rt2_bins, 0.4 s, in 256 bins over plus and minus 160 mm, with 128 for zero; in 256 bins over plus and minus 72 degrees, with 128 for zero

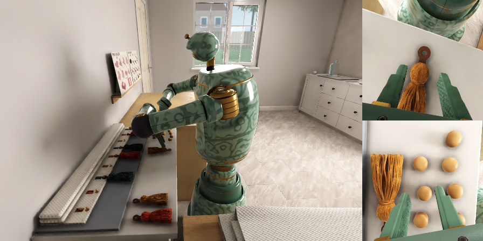R 352 -253 832, 9 -33 -94, -97 -25 0, 34. L 343 -28 840, -35 -3 -94, -9 100 0, 43. Base. Camera 272 896 1350, -4 -93 -37, -100 4 -1

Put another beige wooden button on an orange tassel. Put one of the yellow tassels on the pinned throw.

0 129 128 116 128 128 128 176 127 127 103 128 128 128 155 128 128 128
